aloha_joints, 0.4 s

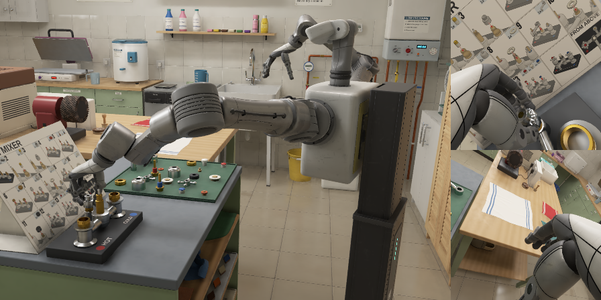R joints 26 98 16 111 -84 92 -150, 445 -400 1238, 0 0 -100, 100 0 0, 104, tips 9 -10 133, 25 112 135, 7 113 135, -11 113 131. L joints 70 99 -94 113 51 -37 73, 599 546 952, 3 -2 -100, -96 -29 -2, 22, tips 16 -32 134, 27 -70 135, 5 -71 135, -11 -47 60. Torso joints 698. Base. Camera -352 1360 1464, 49 -82 -28, -85 -52 2
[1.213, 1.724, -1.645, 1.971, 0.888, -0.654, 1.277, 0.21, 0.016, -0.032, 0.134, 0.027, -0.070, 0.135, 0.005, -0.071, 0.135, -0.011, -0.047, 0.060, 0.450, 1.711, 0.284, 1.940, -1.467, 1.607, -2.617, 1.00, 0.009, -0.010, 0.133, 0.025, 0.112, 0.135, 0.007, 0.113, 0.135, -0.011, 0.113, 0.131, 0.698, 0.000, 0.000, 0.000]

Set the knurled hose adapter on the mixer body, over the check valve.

[1.303, 1.721, -1.663, 1.826, 1.697, -0.448, 0.108, 0.07, 0.014, -0.067, 0.119, 0.024, -0.053, 0.129, 0.006, -0.054, 0.128, -0.011, -0.046, 0.061, 0.454, 1.716, 0.277, 1.940, -1.464, 1.604, -2.617, 1.00, 0.009, -0.010, 0.133, 0.025, 0.112, 0.135, 0.007, 0.113, 0.135, -0.011, 0.113, 0.131, 0.698, 0.000, 0.000, 0.000]
